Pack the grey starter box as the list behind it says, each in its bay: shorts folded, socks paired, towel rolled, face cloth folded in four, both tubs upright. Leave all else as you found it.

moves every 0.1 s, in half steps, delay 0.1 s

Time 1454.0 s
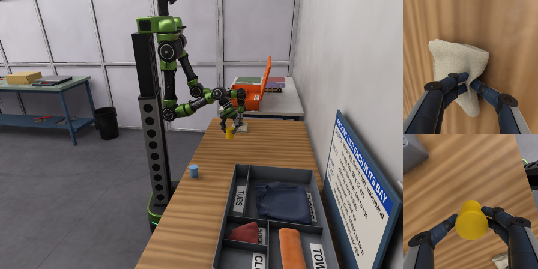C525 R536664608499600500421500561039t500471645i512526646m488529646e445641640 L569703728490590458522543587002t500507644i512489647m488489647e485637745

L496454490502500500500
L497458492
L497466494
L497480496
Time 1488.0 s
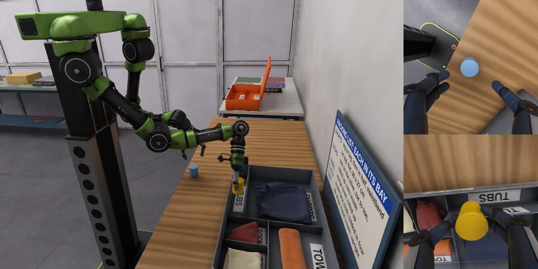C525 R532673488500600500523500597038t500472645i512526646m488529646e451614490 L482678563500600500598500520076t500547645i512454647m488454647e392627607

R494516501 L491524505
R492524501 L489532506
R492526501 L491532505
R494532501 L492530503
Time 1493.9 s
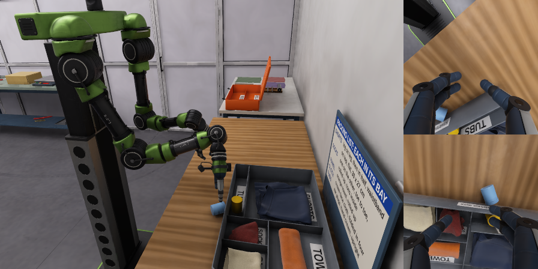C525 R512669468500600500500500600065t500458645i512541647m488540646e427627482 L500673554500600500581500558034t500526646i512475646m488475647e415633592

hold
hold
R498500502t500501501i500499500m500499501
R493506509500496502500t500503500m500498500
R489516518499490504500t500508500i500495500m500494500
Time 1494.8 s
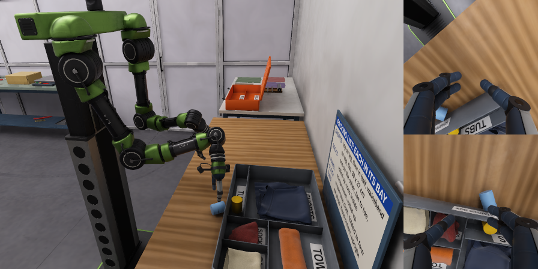C525 R509674474495600499490501599054t500464645i512536646m488535646e424628484 L500673554500600500581500558034t500526646i512475646m488475647e415633592

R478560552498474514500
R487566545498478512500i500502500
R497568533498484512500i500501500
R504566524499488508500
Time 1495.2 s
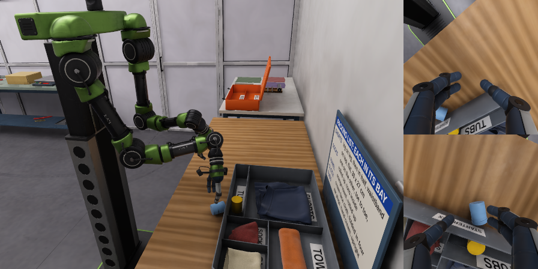C525 R506685483486599496475501597059t500461645i512537647m488537646e425628487 L500673554500600500581500558034t500526646i512475646m488475647e415633592

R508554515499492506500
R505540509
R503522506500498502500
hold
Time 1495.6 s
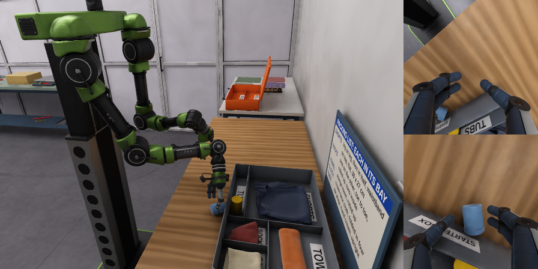C525 R507695485482598494470500595059t500461645i512538647m488537646e428627488 L500673554500600500581500558034t500526646i512475646m488475647e415633592

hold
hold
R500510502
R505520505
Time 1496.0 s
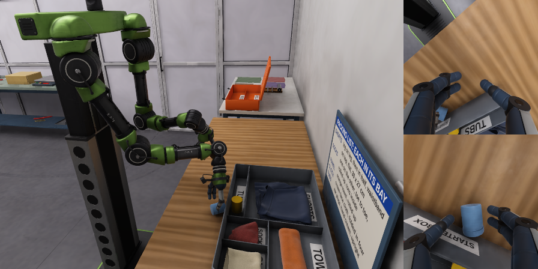C525 R507696486482598494470500595059t500461645i512538647m488537646e429626488 L500673554500600500581500558034t500526646i512475646m488475647e415633592

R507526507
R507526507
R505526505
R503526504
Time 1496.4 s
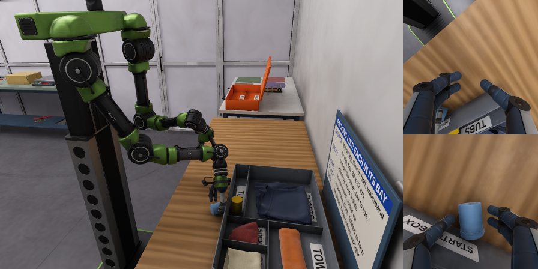C525 R509701487481598494470500595059t500461645i512538647m488537646e432625489 L500673554500600500581500558034t500526646i512475646m488475647e415633592

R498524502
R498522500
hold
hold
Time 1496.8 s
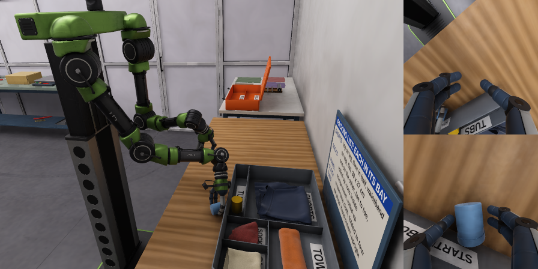C525 R509705487481598494470500595059t500461645i512538647m488537646e433624489 L500673554500600500581500558034t500526646i512475646m488475647e415633592

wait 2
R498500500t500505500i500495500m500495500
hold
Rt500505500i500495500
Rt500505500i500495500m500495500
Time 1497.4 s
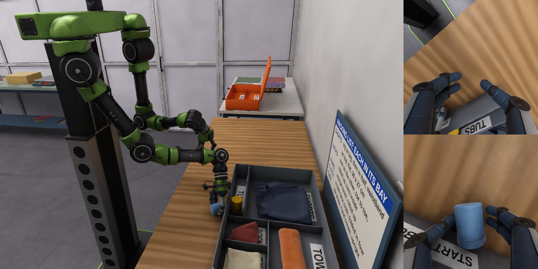C525 R509705487482598494470500595050t500466645i512534647m488533646e433624489 L500673554500600500581500558034t500526646i512475646m488475647e415633592

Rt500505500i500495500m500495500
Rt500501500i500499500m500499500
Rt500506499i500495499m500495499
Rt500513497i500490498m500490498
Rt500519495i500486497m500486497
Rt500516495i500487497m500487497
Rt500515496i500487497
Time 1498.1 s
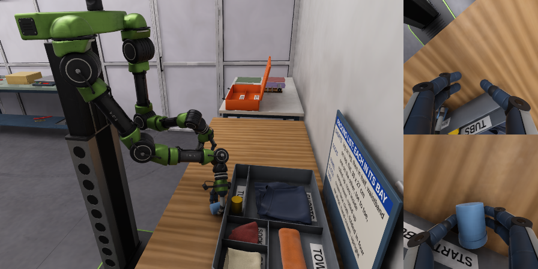C525 R509705487482598494470500595042t500471645i512530647m488530646e433624489 L500673554500600500581500558034t500526646i512475646m488475647e415633592

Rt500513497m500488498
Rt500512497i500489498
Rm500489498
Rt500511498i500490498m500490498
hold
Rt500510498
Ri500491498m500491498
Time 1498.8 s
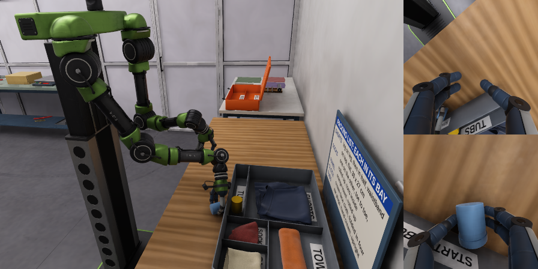C525 R509705487482598494470500595042t500470645i512530647m488530646e433624489 L500673554500600500581500558034t500526646i512475646m488475647e415633592

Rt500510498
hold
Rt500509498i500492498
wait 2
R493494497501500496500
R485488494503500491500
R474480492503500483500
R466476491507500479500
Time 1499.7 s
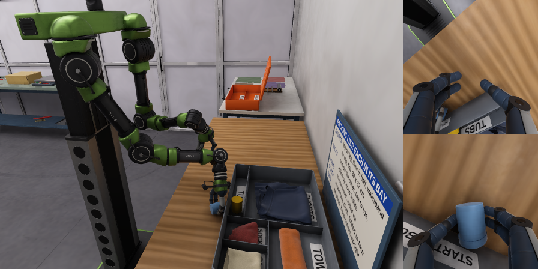C525 R508704487485599495470500595042t500470645i512530646m488530646e427627488 L500673554500600500581500558034t500526646i512475646m488475647e415633592

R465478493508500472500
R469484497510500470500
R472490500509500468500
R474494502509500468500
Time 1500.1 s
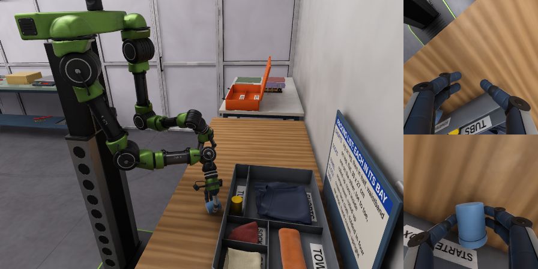C525 R503701486502600500470500595042t500470645i512530646m488530646e411632484 L500673554500600500581500558034t500526646i512475646m488475647e415633592

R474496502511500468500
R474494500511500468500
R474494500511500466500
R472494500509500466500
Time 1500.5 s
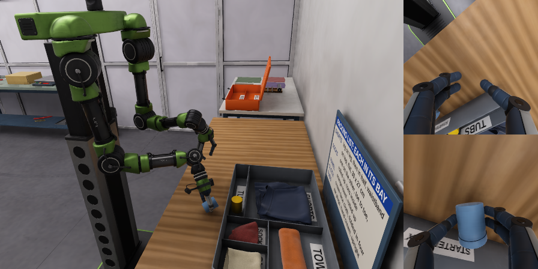C525 R499700486521598507470500595042t500470645i512530646m488530646e396633481 L500673554500600500581500558034t500526646i512475646m488475647e415633592

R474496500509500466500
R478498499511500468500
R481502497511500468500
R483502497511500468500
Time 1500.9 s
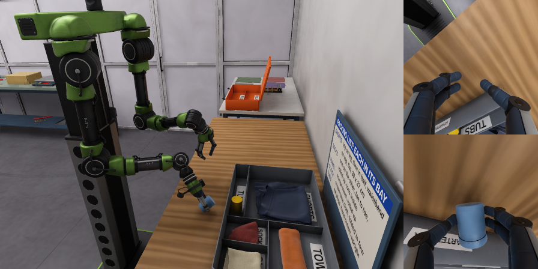C525 R495700486540591513470500595042t500470645i512530646m488530646e383633478 L500673554500600500581500558034t500526646i512475646m488475647e415633592

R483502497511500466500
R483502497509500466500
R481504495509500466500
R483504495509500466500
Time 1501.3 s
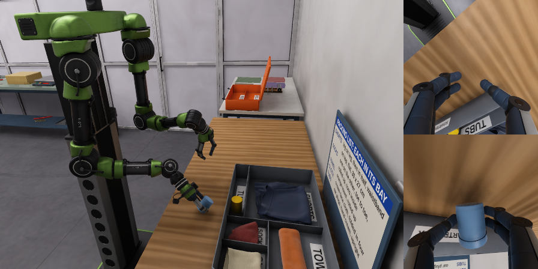C525 R493700485558580518470500595042t500470645i512530646m488530646e373631477 L500673554500600500581500558034t500526646i512475646m488475647e415633591

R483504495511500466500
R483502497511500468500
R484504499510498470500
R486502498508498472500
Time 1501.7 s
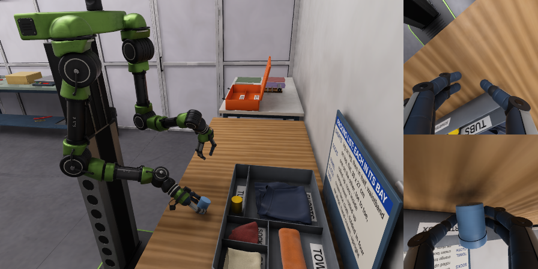C525 R491701484572565523470500595042t500470645i512530646m488530646e367629476 L500673554500600500581500558034t500526646i512475646m488475647e415633591

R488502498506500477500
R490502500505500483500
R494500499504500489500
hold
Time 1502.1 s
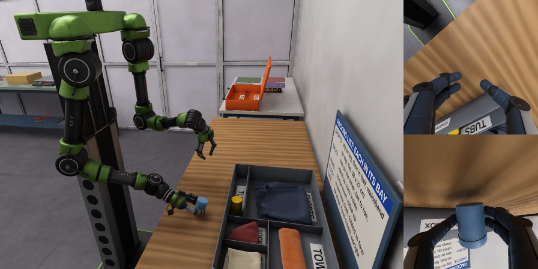C525 R489701484580554525470500595042t500470645i512530646m488530646e365628477 L500673554500600500581500558034t500526646i512475646m488475647e415633591

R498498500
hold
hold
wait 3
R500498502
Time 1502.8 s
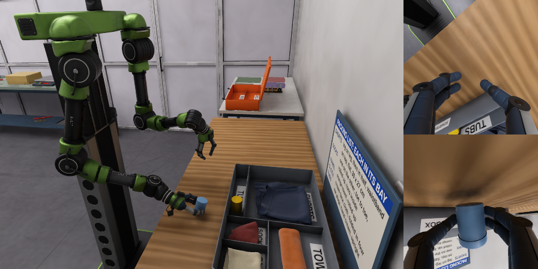C525 R489701484581553526470500595042t500470645i512530646m488530646e364628477 L500673554500600500581500558034t500526646i512475646m488475647e415633591

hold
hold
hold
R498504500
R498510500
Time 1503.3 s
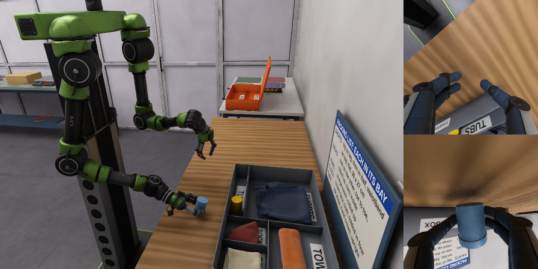C525 R489701484581553526470500595042t500470645i512530646m488530646e365628477 L500673554500600500581500558034t500526646i512475646m488475647e415633591

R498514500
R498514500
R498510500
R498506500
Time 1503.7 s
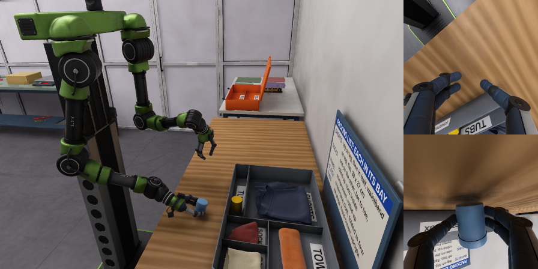C525 R489704484581553526470500595042t500470645i512530646m488530646e366629477 L500673554500600500581500558034t500526646i512475646m488475647e415633591

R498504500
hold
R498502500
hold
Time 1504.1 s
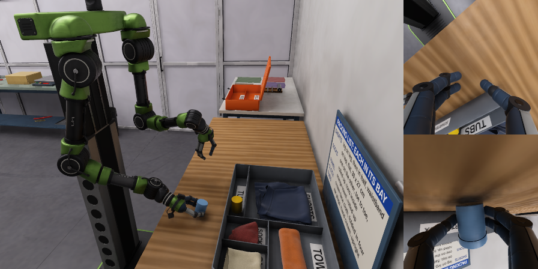C525 R489704484581553526470500595042t500470645i512530646m488530646e366629477 L500673554500600500581500558034t500526646i512475646m488475647e415633591

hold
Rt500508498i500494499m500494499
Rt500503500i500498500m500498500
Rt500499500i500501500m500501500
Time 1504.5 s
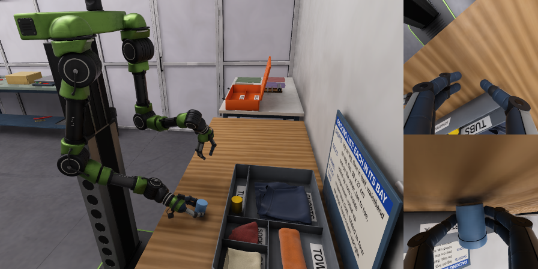C525 R489704484581553526470500595043t500470645i512530647m488530646e366629477 L500673554500600500581500558034t500526646i512475646m488475647e415633591

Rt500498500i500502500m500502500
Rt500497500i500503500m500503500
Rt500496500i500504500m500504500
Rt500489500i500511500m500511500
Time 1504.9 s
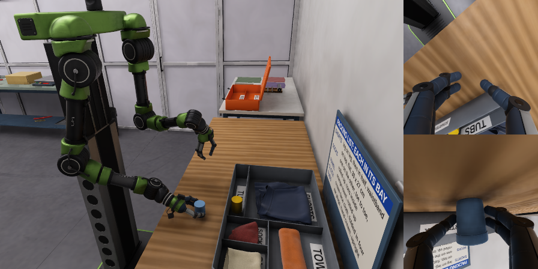C525 R489705484581553526470500595049t500467645i512533647m488533646e366629477 L500673554500600500581500558034t500526646i512475646m488475647e415633591

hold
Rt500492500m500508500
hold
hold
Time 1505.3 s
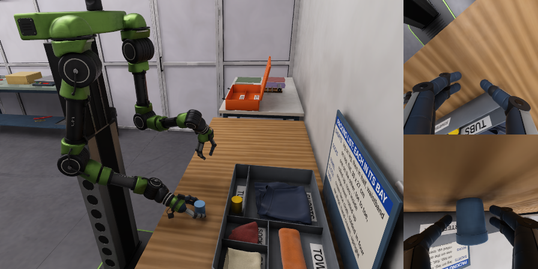C525 R489705484581553526470500595069t500456645i512542647m488543647e366629477 L500673554500600500581500558034t500526646i512475646m488475647e415633591

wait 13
R488490498 Lt500509500i500492500m500492500
R473480494 Lt500517500i500483500m500483500
R455466487 Lt500518500i500482500m500482500
R442456481
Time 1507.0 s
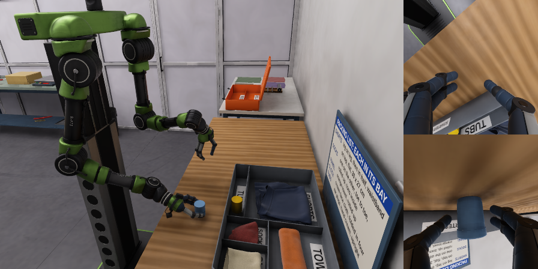C525 R485702483581553526470500595069t500456645i512542647m488543647e362627477 L500673554500600500581500558060t500539646i512462647m488462647e415633591

R433448470499500504500
R431446458497500509500
R442452450496500513500 L497500492
R455460446494500515500 L496500485
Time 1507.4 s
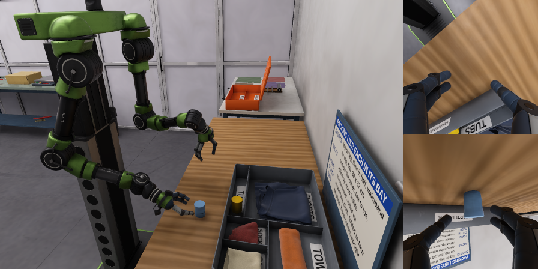C525 R474693476578557525470500595069t500456645i512542647m488543647e348621483 L500673553500600500581500558071t500545646i512457646m488456647e416633591

R465466447494500515500 L496502476500502500500
R467468446494500515500 L495502466
R470470448494500515500 L492504459500502500500
R476476461496500511500 L491504455500504500500
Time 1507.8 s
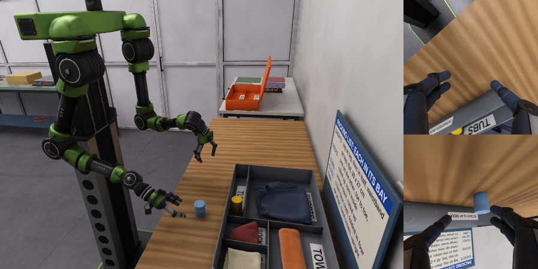C525 R468687467572565523470500595069t500456645i512542647m488543647e347619498 L499673548501600500582500558072t500545646i512456646m488456647e418633590

R487486480 L493502467
L495500483
hold
hold
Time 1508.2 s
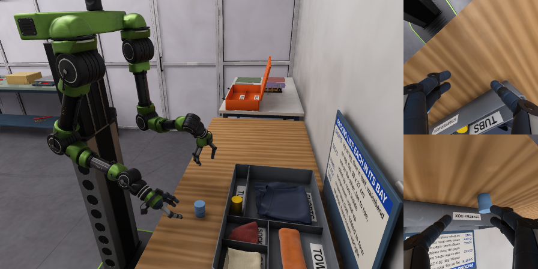C525 R466686464570567522470500595069t500456645i512542647m488543647e348618502 L498674543500600500583500556072t500545646i512456646m488456647e419633589

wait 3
R498500500
L500500502
hold
hold
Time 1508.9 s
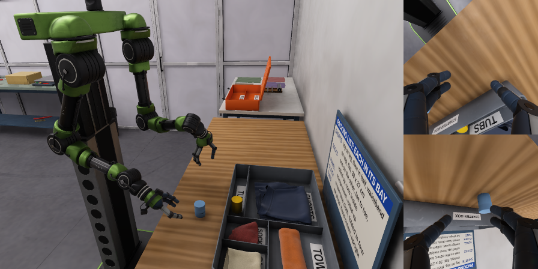C525 R466686464570567522470500595069t500456645i512542647m488543647e348618502 L498674544500600500583500556072t500545646i512456646m488456647e419633589

hold
R504494497499500506500 L496500485
R511490494496500513500 L493502467500502500500
R519482489493500519500 L489504443
R524476486492500526500 L486506425500504500500
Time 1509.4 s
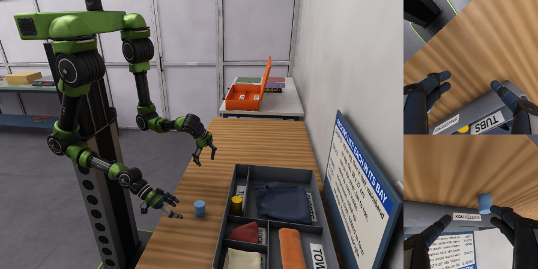C525 R467685463567571521470500595069t500456645i512542647m488543647e349619499 L497674540500600500583500556072t500545646i512456646m488456647e421633587

R529470477489500532500 L484508409500506500500
R529466465489500536500 L482510398498508500500
R521466442491500534500 L481510394
R512468419492500528500 L479510392498506502500
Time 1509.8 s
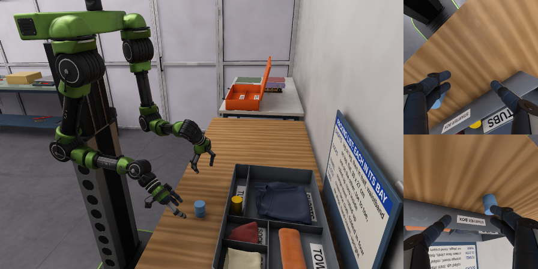C525 R472680458552584516470500595069t500456645i512542647m488543647e358625494 L495676524501600500585499553072t500545646i512456646m488456647e427633580

R505472404494500523500 L479508392500506502500
R502472398493502521500 L479510392500508500500
R502472396493502521500 L480518396498508500500
R502472398493502521500 L480528400498508500500
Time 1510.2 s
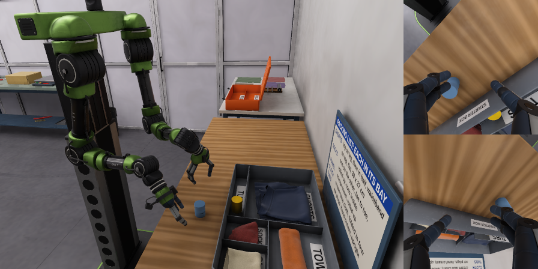C525 R473675441539591513470499596069t500456645i512542647m488543647e373630494 L492678504500600501587499549072t500545646i512456646m488456647e432630567

R501474405493500519500 L482538410498506500500
R501476415493500517500 L486544423498506500500
R499480431494502515500 L489540441
R500484449496502511500 L492530459
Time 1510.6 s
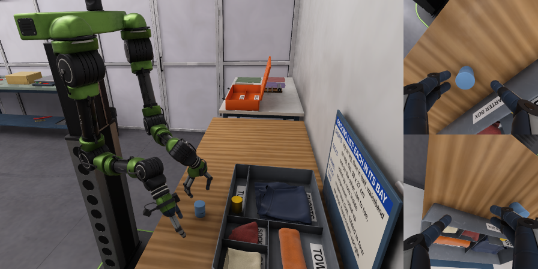C525 R473671424529595509471500596069t500456645i512542647m488543647e386633487 L489685488500600501589500546072t500545646i512456646m488456647e436627557

R500488472 L494516477
hold
R498496500498500502500
hold
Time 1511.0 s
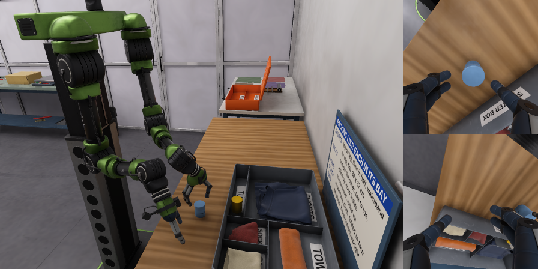C525 R473670419525596508471500596069t500456645i512542647m488543647e389633485 L488688484500600500589500546072t500545646i512456646m488456647e436625554

hold
L503516504
L507532505
L507540507
